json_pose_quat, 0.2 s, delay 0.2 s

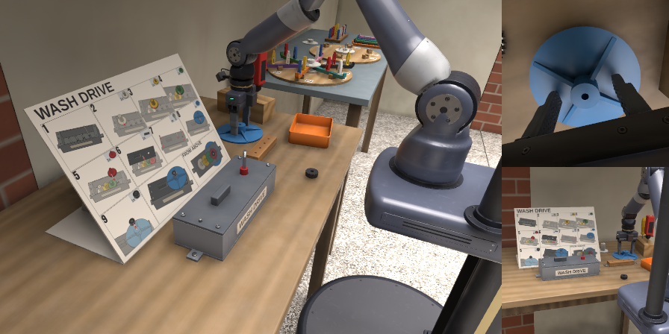R 583 -81 24, 0 0 -100, -2 -100 0, 68. Base. Camera 154 855 493, 33 -79 -51, -91 -41 4
{"arm": {"position": [0.583, -0.081, 0.024], "rotation": [0.002, 1.000, -0.008, 0.000], "gripper": 0.068}, "base": [0.000, 0.000, 0.000]}

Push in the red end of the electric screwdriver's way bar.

{"arm": {"position": [0.580, -0.082, 0.043], "rotation": [0.001, 1.000, -0.013, 0.011]}}
